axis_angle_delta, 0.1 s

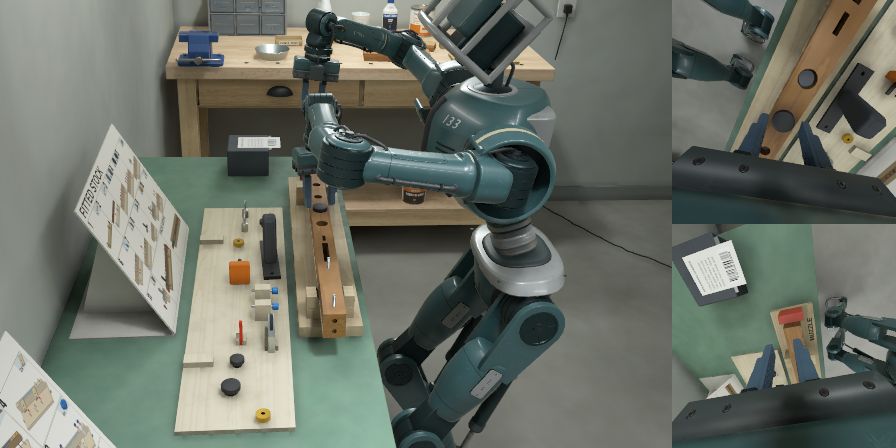R 372 -370 1082, 11 7 -99, -99 0 -11, 26. L 371 -35 987, -2 1 -100, 97 26 -1, 43. Base. Camera 489 1491 1733, -9 -88 -47, -100 8 3

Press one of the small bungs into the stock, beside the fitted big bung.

right position: 0.0 0.0 0.0
left position: 0.9 2.3 1.1; rotation: -0.11 0.00 0.99 4.5; gripper: 4.5
base: 0.0 0.0 0.0
